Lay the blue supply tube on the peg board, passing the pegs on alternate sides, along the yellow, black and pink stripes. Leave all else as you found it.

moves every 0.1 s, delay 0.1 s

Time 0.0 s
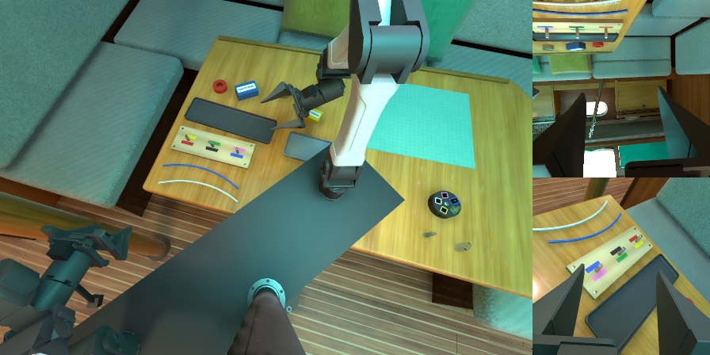C569 R501645346416551483460462584075 L410647275512546588401510508075

hold
R499501499502499500500
R497504498504496499496
R492508495509492498500
R486512492515487496492
R482516489522482495500
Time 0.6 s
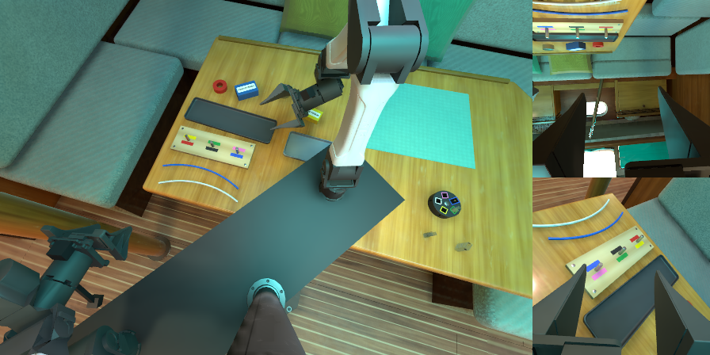C569 R499646344418554481454457578065 L410647275512546588401510508075

R479520487526479494496
R477522485529476493500
R477523485530475492495
R478523485531474492500
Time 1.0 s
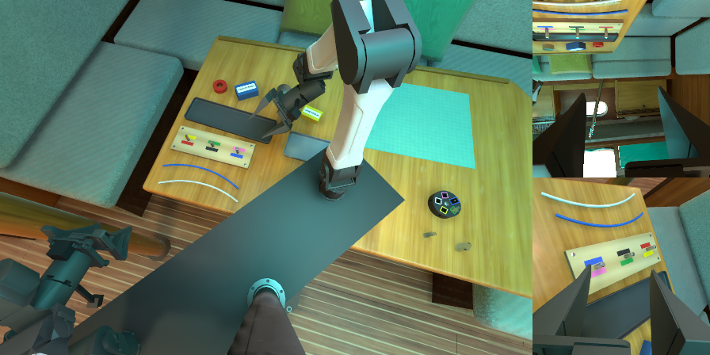C569 R490654340428566480433441545056 L410647275512546588401510508075

R478524485531474492495
R478525485531474493500
R478524486530474493495
R477523486530474493500
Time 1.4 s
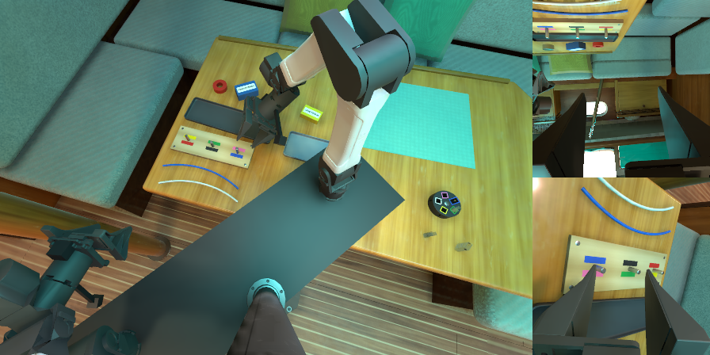C569 R481663334441579487420440497046 L410647275512546588401510508075

R477522485531475493495
R478523484531474493500
R479523484531474493495
R479523484530474492500
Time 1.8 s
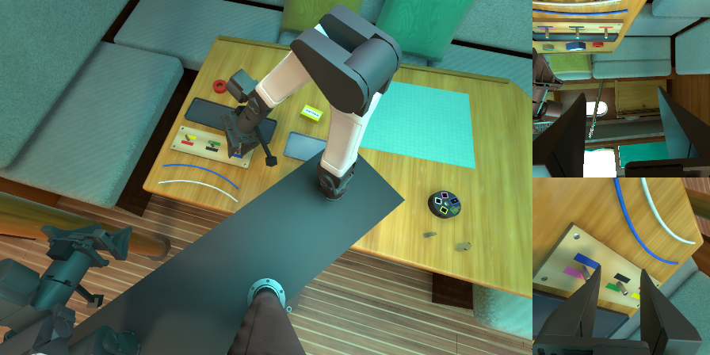C569 R472671329450587502424458450036 L410647275512546588401510508075

R481523483530475492496
R482522484528476493500
R482519487525479494500
R486515490519484495500
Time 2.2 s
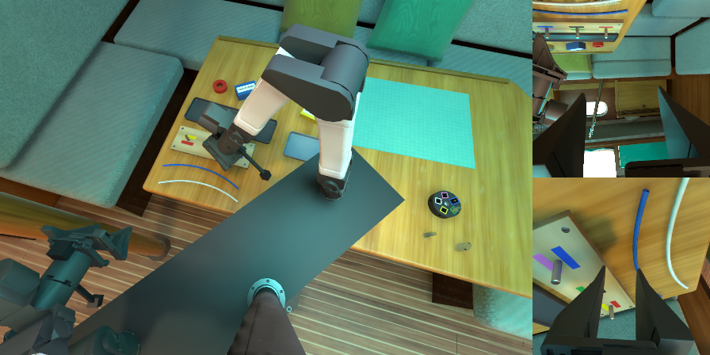C569 R465679323455587520443489419032 L410647275512546588401510508075

R490510493513488497500
R493505496508493499500
hold
hold
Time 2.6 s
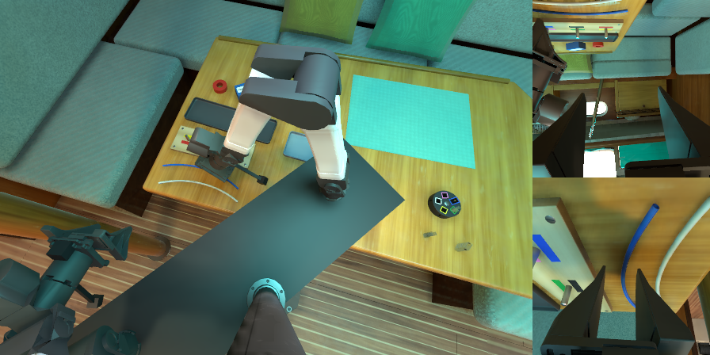C569 R462682321455585528454505412032 L410647275512546588401510508075

R498500500
R498500500500499500497
R496502501501499501500
R493504501501500503495
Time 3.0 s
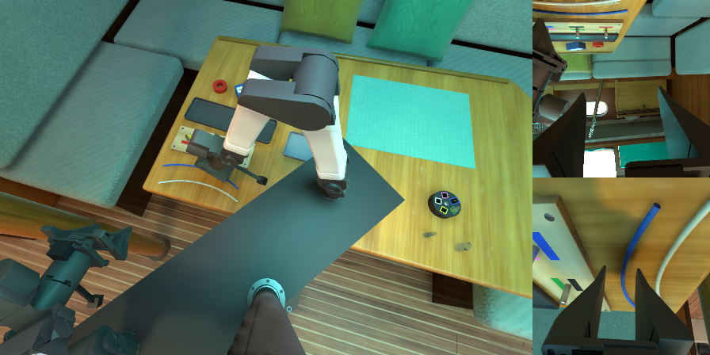C569 R461682321455585528454505411029 L410647275512546588401510508075

R489506503501502506500
R485508503501504509500
R487511502501504509500
R493513502501503506500
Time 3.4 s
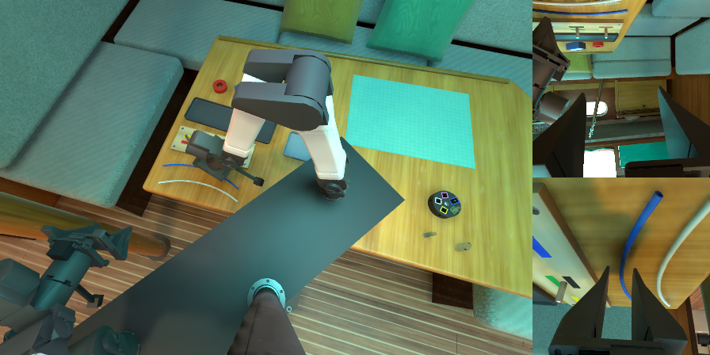C569 R457684322449580531451502413024 L410647275512546588401510508075

R497513500
R499510500
R500507500
R500500500
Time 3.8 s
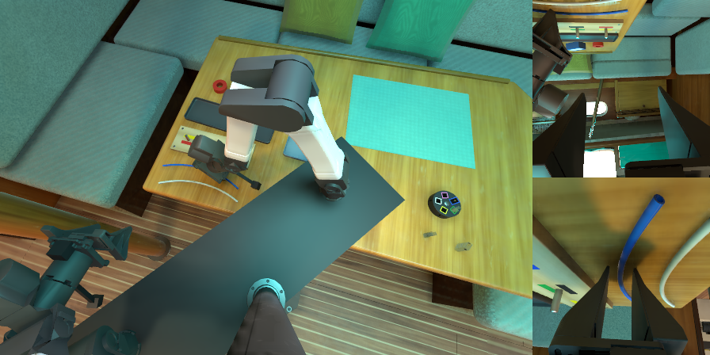C569 R455687322446578532449501414024 L410647275512546588401510508075

hold
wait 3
R500500500500500500488
R500501500
hold
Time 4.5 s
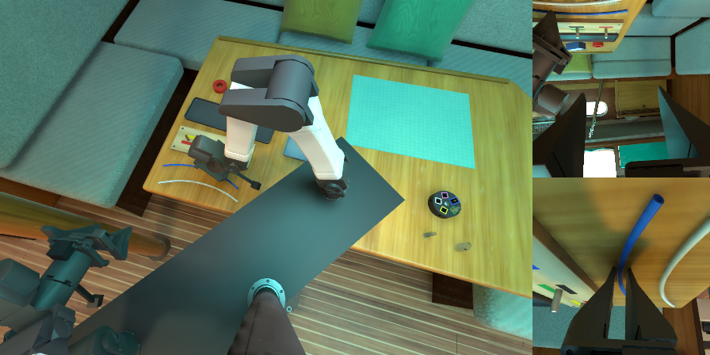C569 R455687323446578532450501414012 L410647275512546588401510508075

R500501499
R500501499500500500494
hold
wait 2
R501493499501500501497
